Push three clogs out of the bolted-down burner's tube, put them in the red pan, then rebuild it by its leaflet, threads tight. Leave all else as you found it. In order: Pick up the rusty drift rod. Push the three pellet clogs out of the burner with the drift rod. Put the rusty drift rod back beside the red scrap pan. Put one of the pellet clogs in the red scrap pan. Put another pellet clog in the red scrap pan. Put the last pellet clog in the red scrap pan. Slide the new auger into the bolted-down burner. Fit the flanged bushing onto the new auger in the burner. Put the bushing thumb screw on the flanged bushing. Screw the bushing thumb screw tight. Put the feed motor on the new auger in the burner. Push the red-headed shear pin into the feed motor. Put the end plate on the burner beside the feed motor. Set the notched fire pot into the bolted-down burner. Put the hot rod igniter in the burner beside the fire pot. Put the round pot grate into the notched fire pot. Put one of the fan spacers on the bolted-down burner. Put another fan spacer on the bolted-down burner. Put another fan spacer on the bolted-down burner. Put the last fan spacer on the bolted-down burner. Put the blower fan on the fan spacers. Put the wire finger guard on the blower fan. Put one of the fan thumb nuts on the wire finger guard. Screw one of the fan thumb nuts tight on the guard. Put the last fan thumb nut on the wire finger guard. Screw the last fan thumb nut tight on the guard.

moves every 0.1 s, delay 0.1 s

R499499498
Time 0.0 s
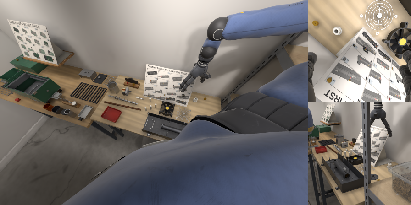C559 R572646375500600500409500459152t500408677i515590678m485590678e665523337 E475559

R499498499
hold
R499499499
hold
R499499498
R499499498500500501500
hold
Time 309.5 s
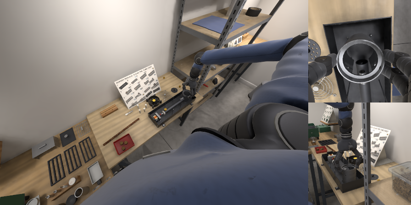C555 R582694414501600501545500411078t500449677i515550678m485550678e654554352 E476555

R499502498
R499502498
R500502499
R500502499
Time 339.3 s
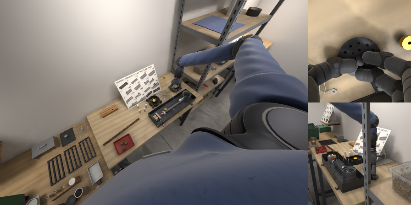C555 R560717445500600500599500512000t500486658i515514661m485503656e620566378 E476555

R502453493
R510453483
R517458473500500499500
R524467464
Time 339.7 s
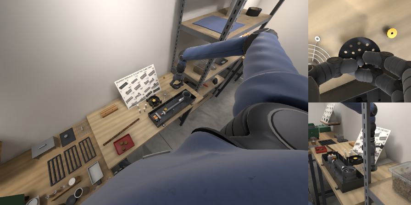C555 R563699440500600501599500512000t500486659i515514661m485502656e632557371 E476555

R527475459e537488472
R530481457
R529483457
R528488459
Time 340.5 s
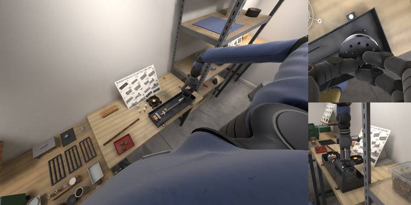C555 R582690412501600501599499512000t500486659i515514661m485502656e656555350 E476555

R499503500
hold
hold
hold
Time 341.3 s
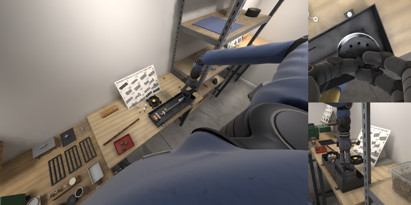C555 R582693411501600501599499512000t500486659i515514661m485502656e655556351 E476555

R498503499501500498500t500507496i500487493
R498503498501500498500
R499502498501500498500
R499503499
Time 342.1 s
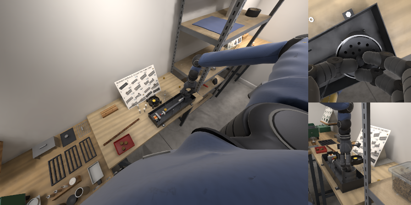C555 R582697412505600502599495512000t500486659i515514661m485502656e653557353 E476555

R500503498
R499502498
R500498499
R500497499
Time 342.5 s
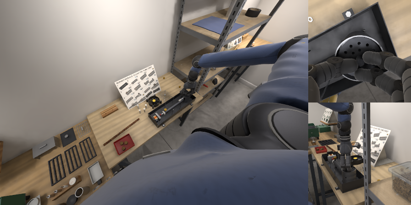C555 R582698412504600502599495512000t500486659i515514661m485502656e653558354 E476555

R499498499
hold
hold
hold
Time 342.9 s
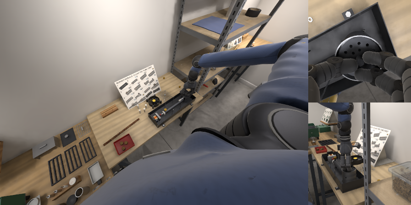C555 R582698412505600502599495512000t500486659i515514661m485502656e653558353 E476555

Rt500504498i500491495
R499497498t500501500i500498499
Rt500499500i500501500m500501500
Rt500497500i500503500m500503500
Rt500496499i500504500m500504500
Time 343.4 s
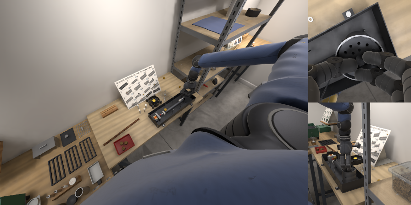C555 R582698412505600502599495512001t500485659i515515662m485502656e653557353 E476555

Rt500494500i500505500m500508501
Rt500496500i500504499m500512502
Rt500498500i500501499m500511503
Rm500508503
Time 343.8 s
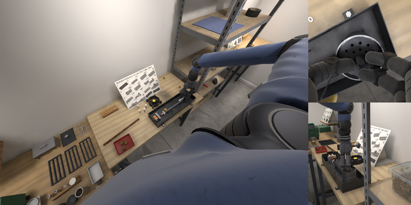C555 R582698412505600502599495512014t500479659i515520661m485512658e653557353 E476555

R500497499m500505502e501505499
R500488498e503502497
R500478498e505497495
R499473500e503496496
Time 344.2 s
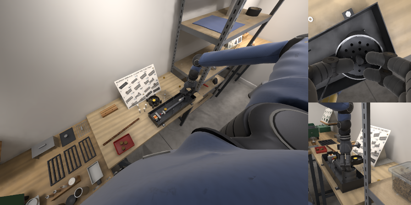C555 R582693411505600502599495512017t500479659i515519661m485518660e654555352 E476555

R499478498e503496497
R499487498e501497499
R499494500e499500501
Re498500502
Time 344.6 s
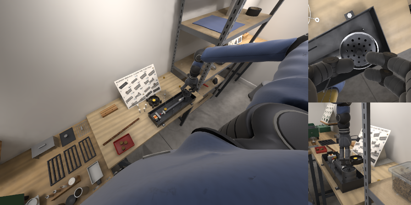C555 R582686412505600502599495512017t500479659i515519661m485518660e655553351 E476555

hold
hold
Rt500492508i500508507m500508508
Rt500473518i500530518m500530518
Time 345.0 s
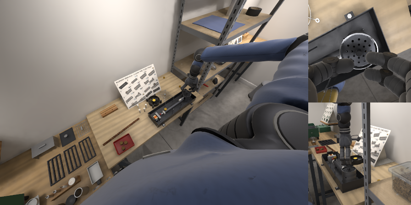C555 R582686412505600502599495512017t500479659i515519661m485518660e655554351 E476555

Rt500445520i500549519m500550519
Rt500443511i500557511m500558511
Rt500455501
Rt500477496
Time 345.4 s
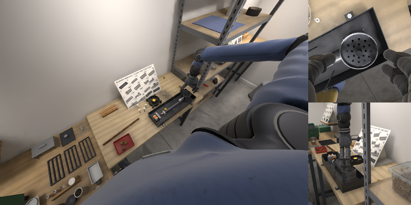C555 R582686412505600502599495512125t500424680i515572681m485572681e655554351 E476555

Rt500489497i500513497m500512497
Rt500496499i500508498
hold
Rm500502500
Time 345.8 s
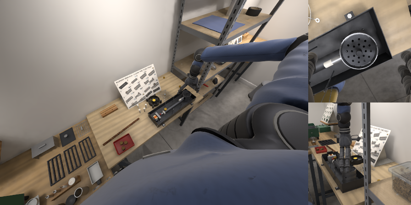C555 R582686412505600502599495512152t500408677i515590678m485590678e655554351 E476555

R499497498t500505500i500496500m500495500
R497488498t500512500i500488500m500487500
R493479496500501500500t500512500i500488500m500488500
R480484492500505500500t500510500i500489500m500489500
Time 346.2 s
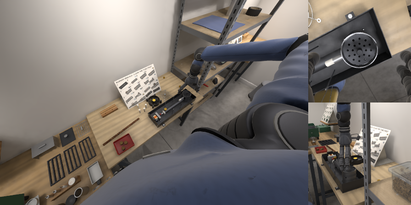C555 R581682411505600502599495511139t500418677i515580678m485579678e656553350 E476555

R468495487500508500500t500508500i500489500m500489500
R461502485501509500500t500506500i500489500m500488500
R460504486501509500500t500506500i500489500m500489500
R460504485501509500500t500506500i500489500m500489500
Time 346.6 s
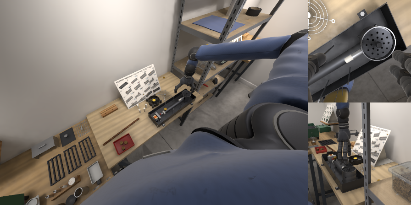C555 R566682406505600503600495498118t500427677i515567678m485566678e649554357 E476555

R461504484500509500500t500507500i500489500m500488500
R462503485501509501500t500508500i500489500m500489500e478503519
R461503486501509501500t500508500i500489500m500488500e476502520
R461503485501509501500t500509500i500488500m500488500
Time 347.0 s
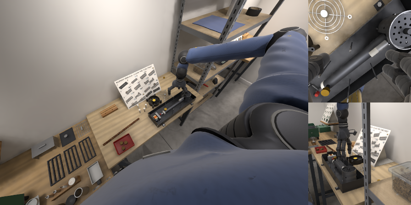C555 R551684401505600503599496486099t500434677i515556678m485555678e641555364 E476555

R461503484501509501500t500509499i500488500m500488500
R461503485501509500500t500509499i500488500m500488500
R461504486501509500500t500509500i500488500m500488500
R460503486501508501500t500510500i500488500m500488500e468505519
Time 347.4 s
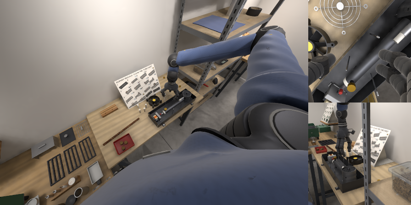C555 R533686395505600504596496471072t500446676i515541678m485539678e626558376 E476555

R461503485501508501500t500512500i500488500m500488500
R461503485501509500500t500512500i500487500m500487500
R461504485501509500500t500512500i500488500m500494500
R461503485501509500500t500512500i500494500m500494500
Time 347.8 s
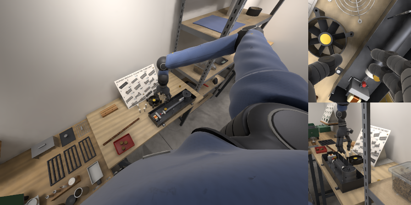C555 R516688389505600505591497459044t500460677i515527678m485526678e610561384 E476555

R461503485501509501500t500512500i500495500m500496500e462498516
R461504485501509501500t500512500e457490517
R462503486501509500500t500501499i500497499m500497499
R462503485500509500500t500505498i500495498m500494498
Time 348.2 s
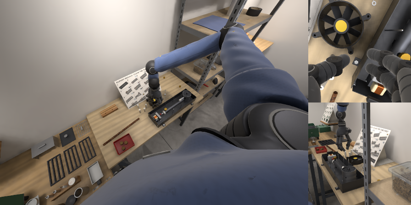C555 R500690383505600506585498447027t500472677i515522678m485522678e591559391 E476555

R461503485501509500500t500501500i500499500m500499500
R461504485501509500500t500507499i500497499m500497499e457504509
R462504486501509500500t500510498i500494499m500495499e453493509
R467502488501507500500t500501501i500502501m500502501e460491507
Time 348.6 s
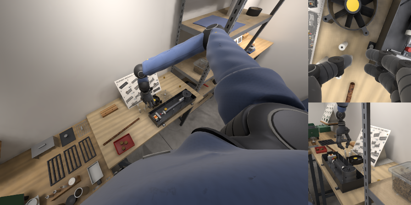C555 R483693378506600506577499436019t500477675i515518677m485519677e572561395 E476555

R475502490501506500500t500500501i500501500m500501500e472501503
R487499494t500497502i500505501m500505501e490503501
Re500502500
hold
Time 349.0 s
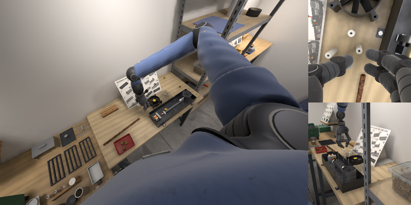C555 R478693375507600506573499432022t500477677i515521678m485521678e564561397 E476555

hold
R499508499
R498517499
R499522499
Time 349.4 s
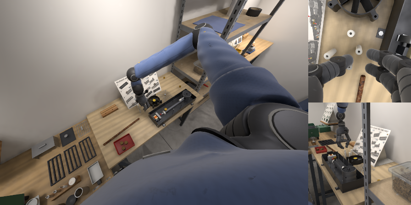C555 R477697375507600506573499432022t500477677i515521678m485522678e563564396 E476555

R499521500501500501500
R500519499
R501516499e501509499
R500508499
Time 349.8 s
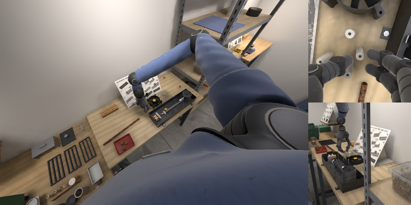C555 R477706376506600506573500432022t500477677i515521678m485522678e563569396 E476555

hold
R499498498500500500500
R500499498t500505500i500496500m500496500
hold
Rt500505500i500495500m500496500
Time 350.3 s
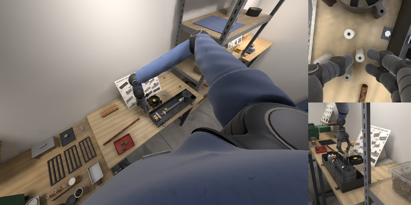C555 R477707376506600506573500432019t500479677i515520678m485521678e563569396 E476555

Rt500505500i500495500m500496500
Rt500505500i500496500m500496500
Ri500496500m500496500
Rt500502499i500499499m500499500
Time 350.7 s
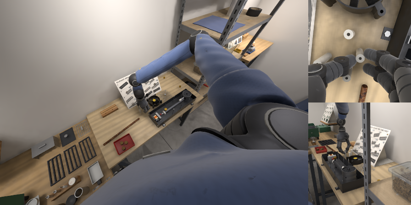C555 R477707376506600506573500432010t500484677i515516678m485516678e563569396 E476555

Rt500504498i500496498m500498499
Rt500508496i500493497m500496498
Rt500508496i500492497m500495498
Rt500508497i500491497
